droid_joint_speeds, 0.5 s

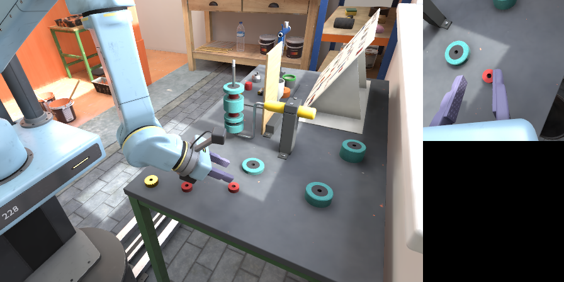R joints -29 47 -12 126 141 58 -1, 567 221 59, 65 47 -59, 58 -81 0, 40. Torso joints 467. Camera 759 -153 452, -42 70 -58, 87 48 -5

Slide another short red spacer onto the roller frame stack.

[-0.01, 0.21, 0.01, -0.14, 0.04, 0.09, -0.04, 0.44, 0.000]
